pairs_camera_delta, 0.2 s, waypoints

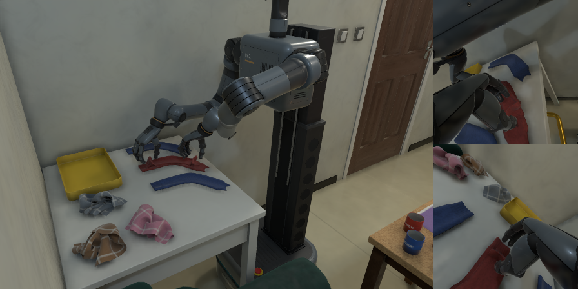R -285 56 1317, -1 89 45, -78 28 -56, 44, tips 17 16 124, 26 76 124, 6 77 124, -15 77 121. L -97 42 1341, -2 89 45, 91 20 -36, 44, tips 17 -17 124, 26 -77 125, 6 -77 125, -15 -77 121. Base. Camera 1477, 0 -89 -46

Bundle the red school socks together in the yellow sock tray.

R: position x=-4 y=-22 z=-13 rotation rx=+0.0 ry=+0.0 rz=-0.1 grip=-1 thumb thumb_x=+0 thumb_y=-1 thumb_z=-1 index index_x=+0 index_y=+0 index_z=+0 middle middle_x=+0 middle_y=+1 middle_z=+0 ring ring_x=+0 ring_y=+0 ring_z=+0 | L: position x=+5 y=-19 z=-15 rotation rx=+0.0 ry=+0.1 rz=+0.0 grip=-1 thumb thumb_x=+0 thumb_y=+0 thumb_z=+0 index index_x=+0 index_y=+0 index_z=+0 middle middle_x=+0 middle_y=+0 middle_z=+0 ring ring_x=+0 ring_y=+0 ring_z=+0 | base forward=+0 left=+0 turn_left=+0.0
